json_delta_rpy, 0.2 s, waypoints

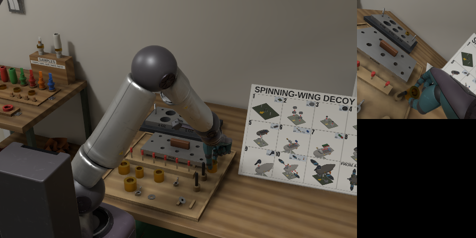R 512 -191 74, 1 0 -100, 100 -2 1, 16, tips 15 24 124, 15 66 125, 7 44 69, -10 40 61, -21 40 55. Base. Camera -688 -551 943, 81 32 -49, 36 -93 -1

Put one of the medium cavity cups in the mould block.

{"arm": {"position": {"x": 55.3, "y": 38.7, "z": 39.4}, "rotation": {"roll": 0.0, "pitch": 0.1, "yaw": 0.5}, "grip": 0.01, "thumb": {"thumb_x": 1.2, "thumb_y": 21.8, "thumb_z": -6.7}, "index": {"index_x": 3.6, "index_y": -21.4, "index_z": -7.6}, "middle": {"middle_x": 0.0, "middle_y": 0.0, "middle_z": -2.0}, "ring": {"ring_x": 0.0, "ring_y": 0.0, "ring_z": -2.1}, "little": {"little_x": 0.0, "little_y": -0.3, "little_z": -1.2}}}
